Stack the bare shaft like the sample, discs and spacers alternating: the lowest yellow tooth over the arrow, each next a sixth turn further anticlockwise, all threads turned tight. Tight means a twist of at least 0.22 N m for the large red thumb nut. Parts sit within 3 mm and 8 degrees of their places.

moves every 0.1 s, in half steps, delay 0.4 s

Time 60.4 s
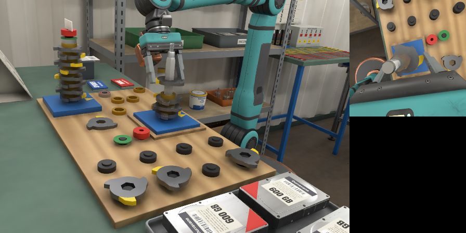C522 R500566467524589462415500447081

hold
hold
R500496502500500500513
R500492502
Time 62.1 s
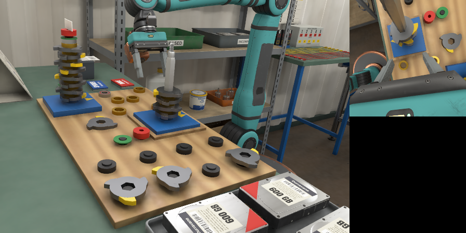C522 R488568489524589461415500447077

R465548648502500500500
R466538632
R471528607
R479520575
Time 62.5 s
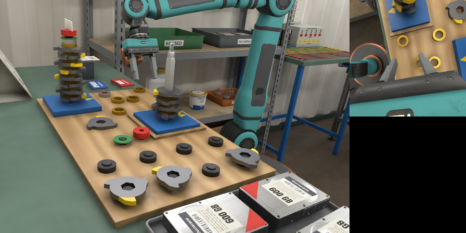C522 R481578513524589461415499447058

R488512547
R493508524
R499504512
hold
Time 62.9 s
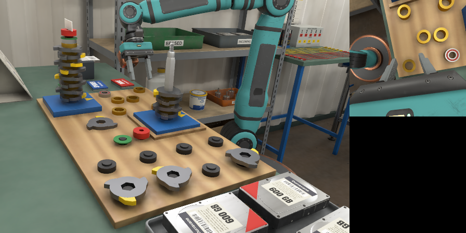C522 R476584534524589461415500447058

hold
hold
hold
hold
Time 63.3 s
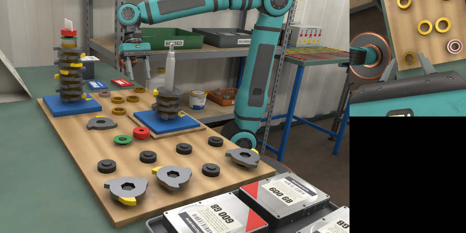C522 R474585538524589461415500447058

hold
R502498498
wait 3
R500514498
R500528496
R500542496
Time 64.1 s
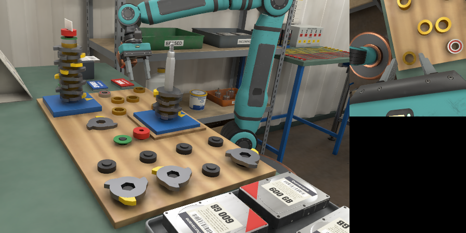C522 R474585538524589461415500447058

R502544498
R502536498
R502524500
R502514500
R502506500500500500473
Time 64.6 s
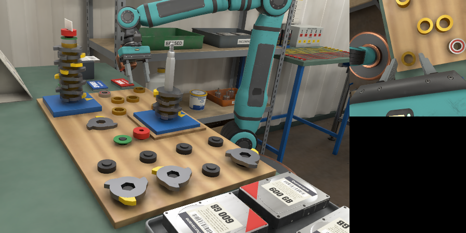C522 R474589537524589461415500447058

R502502500
hold
hold
R502496500
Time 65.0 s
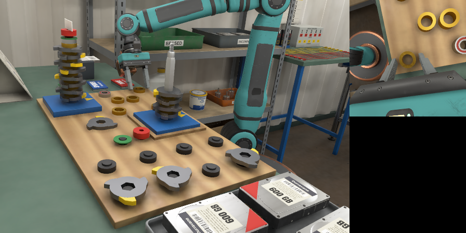C522 R474594537524589461415500447058

R502478500
R504454500
R506426494
R511406481
R518390457
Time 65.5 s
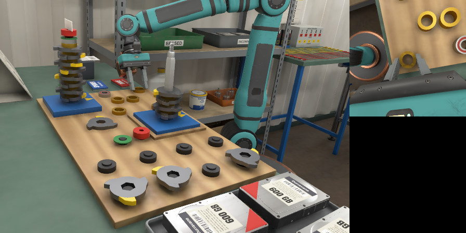C522 R474595537524589461415500447043

R529376435500500500500
R536374412
R541376400500500500500
R545384390
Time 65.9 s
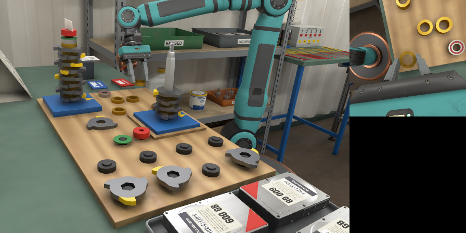C522 R474585536524589462415500447043

R549388384
R550394378498500500500
R550400374
R552406369
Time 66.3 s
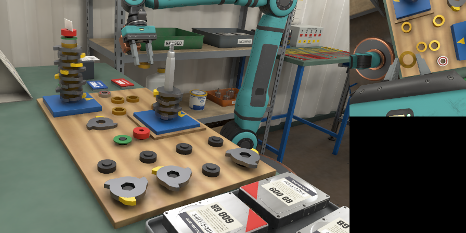C522 R479566524524590462415500447043

R554412367
R558420365
R556430365
R552450377
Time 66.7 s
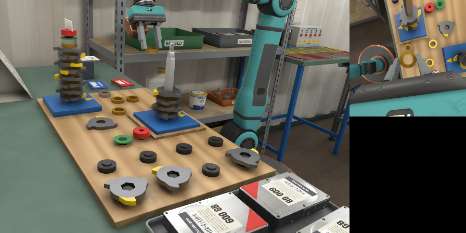C522 R486549505523590463415500447043

R543470398
R531490431
R518500457
R509504480498500498500
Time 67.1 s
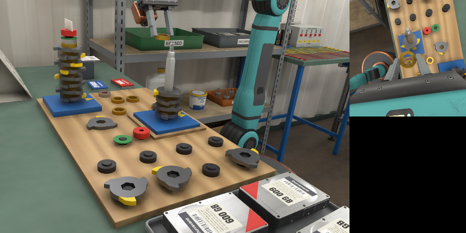C522 R495535483523590463415500447043

R506504492
hold
hold
hold
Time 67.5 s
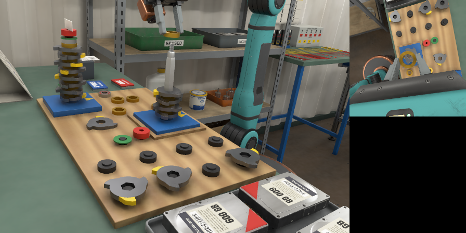C522 R500532469524590462415500447043

hold
hold
hold
R502498504
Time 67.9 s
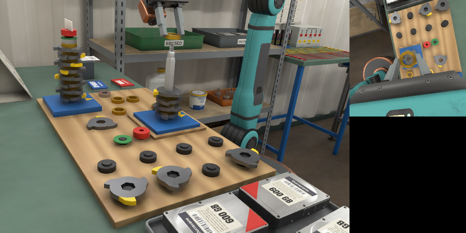C522 R501533468524589462415500447043

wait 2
R500514500
R500534498
R500556498
R502568500
R502564502
R502556502
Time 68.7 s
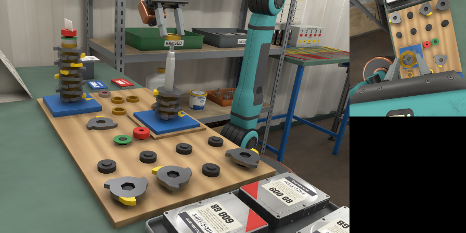C522 R501534468524589462415500447043

R502556502
R502562502
R502576502
R500584502
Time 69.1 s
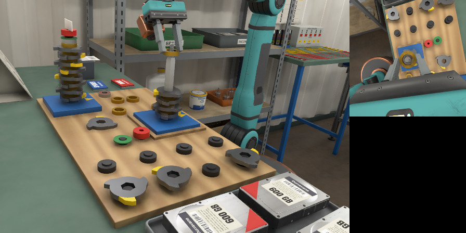C522 R501545467525589462415501447043

R500580502
R500568504
R502548504
R502532504
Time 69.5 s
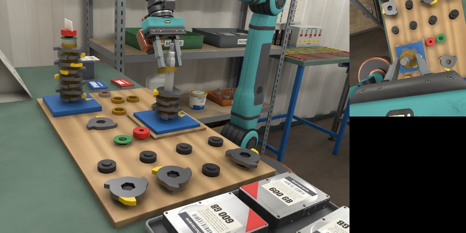C522 R501556467525589462415501447043

R502516502
hold
hold
hold
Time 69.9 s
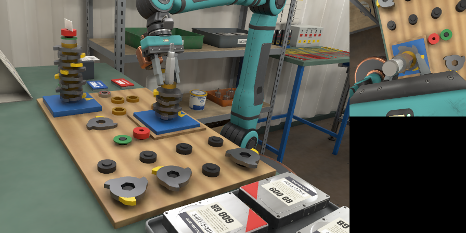C522 R501567467525589462415500447043

hold
R502496502500500500515
R502492502
R502476502
R502454500
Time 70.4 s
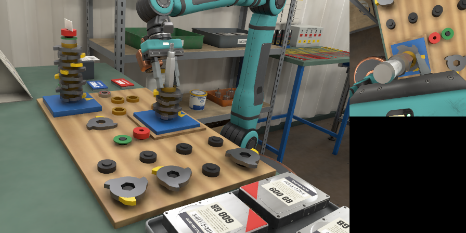C522 R501569467524589462415500447043

R508426492
R515404479
R526386461500504500500
R535376442500508500500
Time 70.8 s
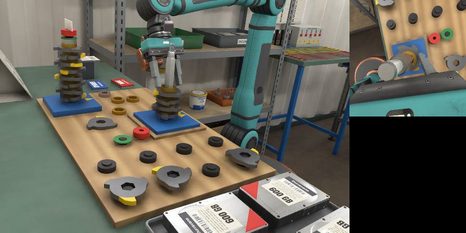C522 R501567467524589462415501447058

R542380420500514500500
R545394398500518502504
R542426376500522500500
R536458360500526500511
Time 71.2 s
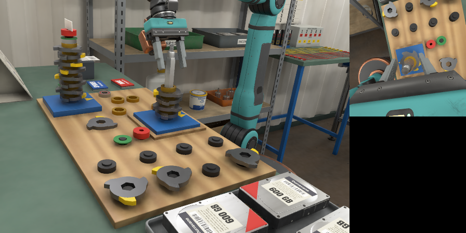C522 R503552463524589462415501448058

R523494353500530500500
R509522351498532500507
R493546356498532500500
R480562363498534500507
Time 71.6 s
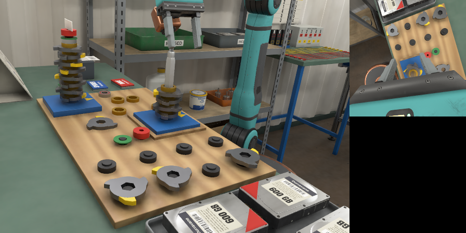C522 R510536447519590461410500457069

R466576369498534500500
R458584378498534500507
R449592384498534500500
R443596390496532500504
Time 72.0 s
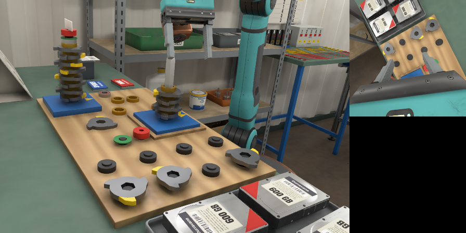C522 R511540423512590458404500473083

R435600399496532500500
R430604405496530500500
R428606411498526500500
R428606419498522502500
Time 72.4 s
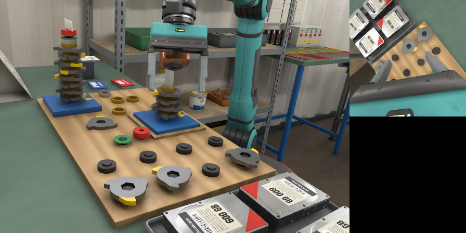C522 R504553402504590457400500492094

R437596435498516502500
R450580454
R469558473
R483538487
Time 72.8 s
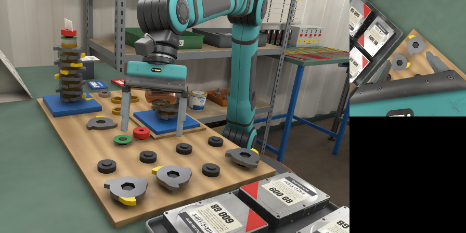C522 R492570387497590456400501508094

R494520494
hold
R498502500
hold
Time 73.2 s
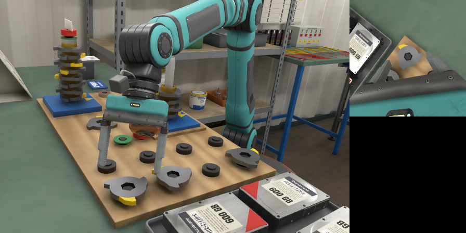C522 R485583379494589455401500513094

hold
hold
hold
R500510500
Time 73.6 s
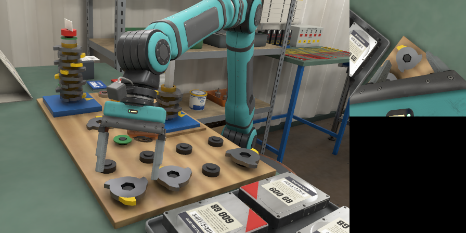C522 R484585378494589455401500513094

R498522500
R498532500
R498530500
R500524502
R502516502
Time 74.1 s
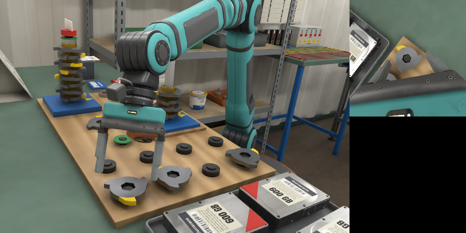C522 R484586378494589455401500513094

R502508502
R502502502500502500473
hold
hold
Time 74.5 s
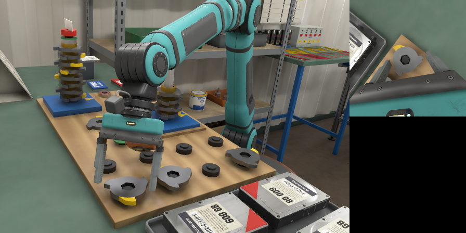C522 R483592377494589455401500513094

hold
R500494504
R500478504
R500458504
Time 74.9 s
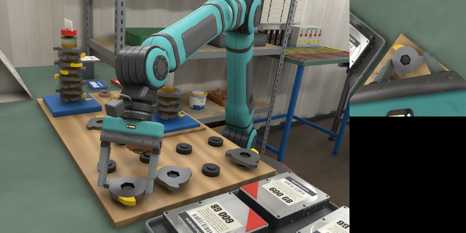C522 R483593377494589455401500514081

R502440510
R505430520
R506416542
R509398564498504500500
R512384586498506500500
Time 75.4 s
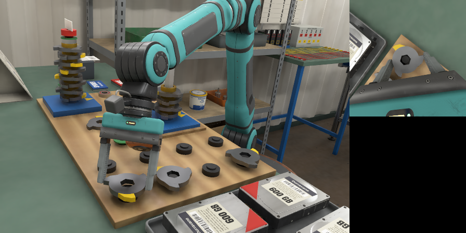C522 R483590378494589456401500514081

R515380599498510500500
R515382605500512500500
R515384611500514500500
R517388615500516500500
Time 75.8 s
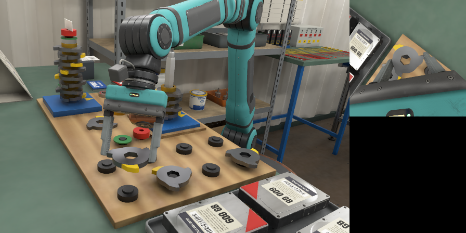C522 R484576384493589455401500515081

R518394621500518500500
R522402627500518500500
R522410631500518500500
R524418637500518500500
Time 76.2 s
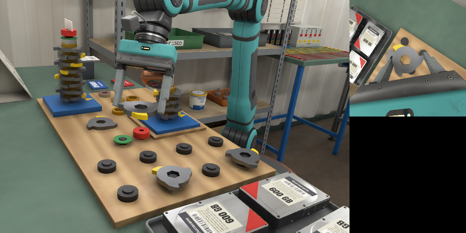C522 R487558401490589456402500522081

R524426641500518500500
R529438647500518500500
R531450651500518500500
R531464653502516500500
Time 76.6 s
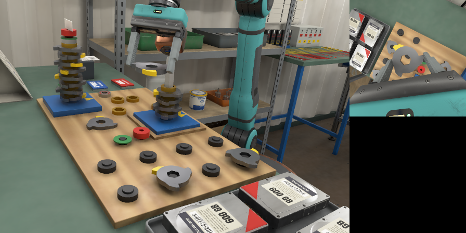C522 R490543421486589457405500531081

R531478649502514500500
R528494629502510500500
R525504605500508500500
R517508571
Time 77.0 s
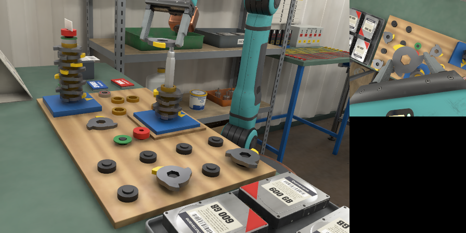C522 R494533444482589458409500541081

R510508546
R505504524
R503502514
hold
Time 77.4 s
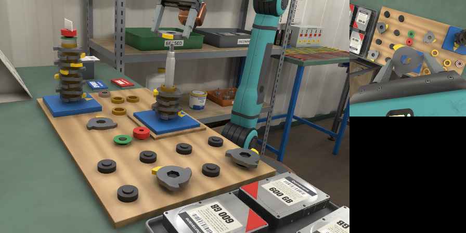C522 R499532464479589459411500546081

hold
hold
hold
R502516500
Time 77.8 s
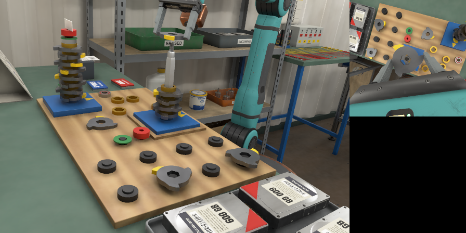C522 R499534468479589460411500546081

R500538500
R500562500500502500500
R502572500
R502568502
R502562502
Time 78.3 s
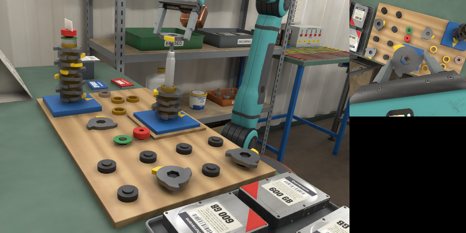C522 R500535469479589460411500546081

R502566504
R502578502
R502584504
R502578504
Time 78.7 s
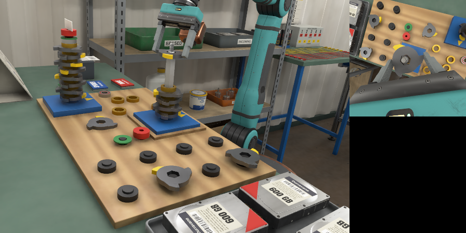C522 R499547468479589460412500547081

R502558504
R502538504
R502518504
hold
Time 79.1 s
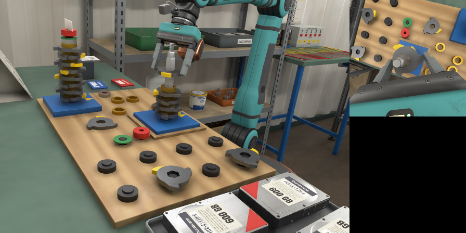C522 R499560468479589460412500547081

hold
hold
R502496502500500500513
R502492502
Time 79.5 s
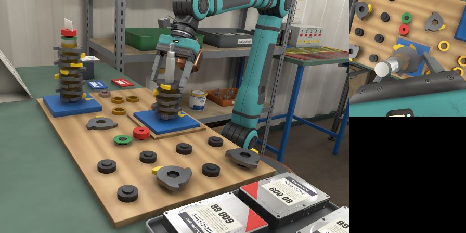C522 R499567468479589460412500547081

R502476502
R502462504
R505458514
R505464530
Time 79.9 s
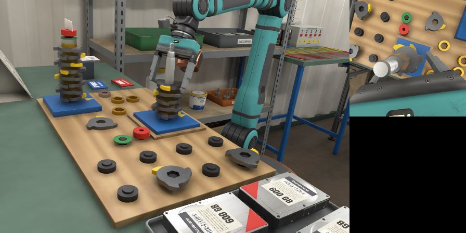C522 R499567468478589460412500547094

R495480562
R478498593500500500490
R453520614
R431538619500500500476
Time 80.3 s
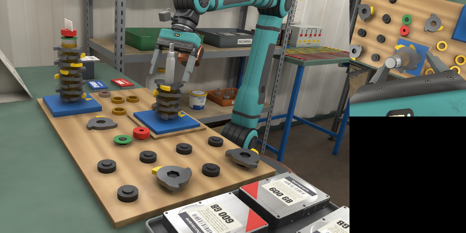C522 R500562469479589460412500547094

R417556616
R411566610502500500490
R411576604
R412580596
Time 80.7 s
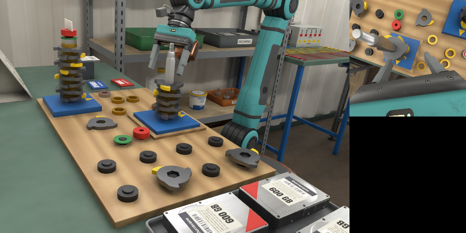C522 R496562483479589460412500547074

R426574581
R443566563
R464548542
R481532523
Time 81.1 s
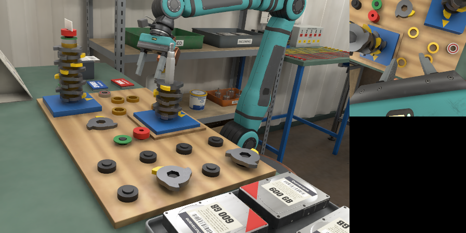C522 R481573501480589460411501546059

R493518512
R498510506
hold
hold
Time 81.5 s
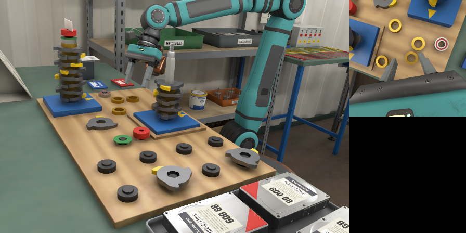C522 R472583511479589460411501546059

R500500500
hold
hold
hold
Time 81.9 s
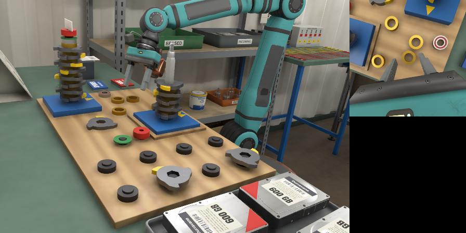C522 R471585512479589460412500547059

hold
R500512498
R500528498
R500542498
R500544500
R502536500
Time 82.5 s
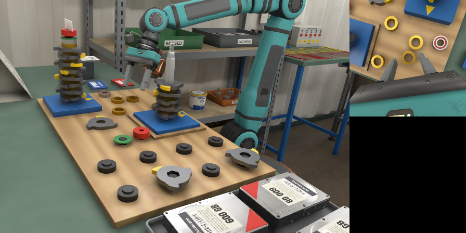C522 R471585512479589460412500547059

R502524500
R502512500
R502506500500500500472
hold
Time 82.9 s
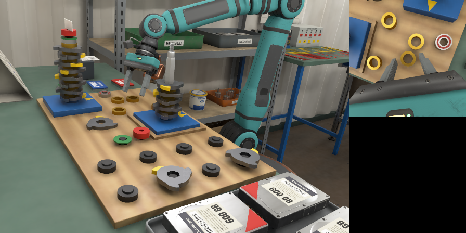C522 R471591511479589460412500547059

hold
hold
R502494502
R502478502
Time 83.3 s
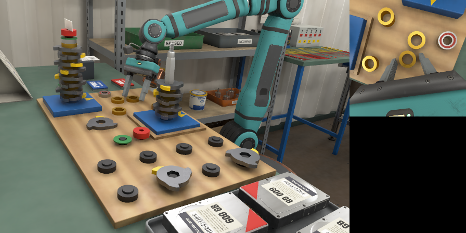C522 R471595511479589460412500547055

R502456500
R500434494
R501416486
R509394472
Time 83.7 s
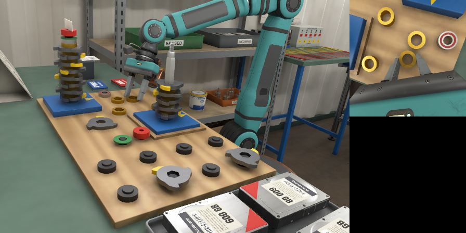C522 R471595511479589460412500547043

R520374457
R535362444
R549360436
R561362431
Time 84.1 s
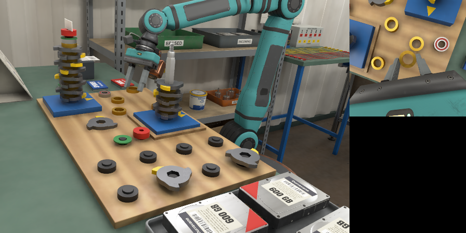C522 R471584510479590461412500547043

R567366427
R573370423
R574378415
R578390404
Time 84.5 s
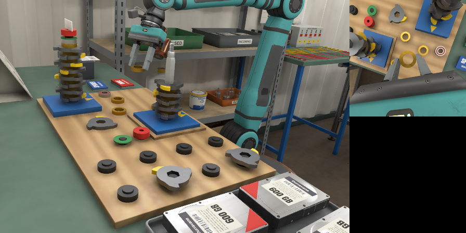C522 R476563501479590461412500547043

R577408396
R571436399
R560466411
R543490436
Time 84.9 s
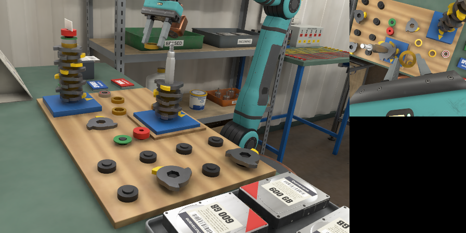C522 R488542488479590461412499547043

R528500459
R515502479
R510500492
R506500498
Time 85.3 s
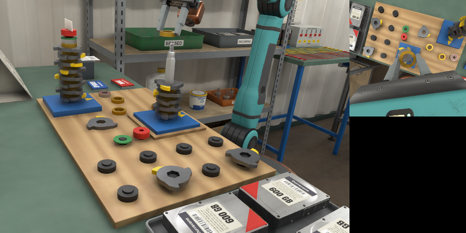C522 R498532472479590461412500547043

hold
hold
hold
R500518500
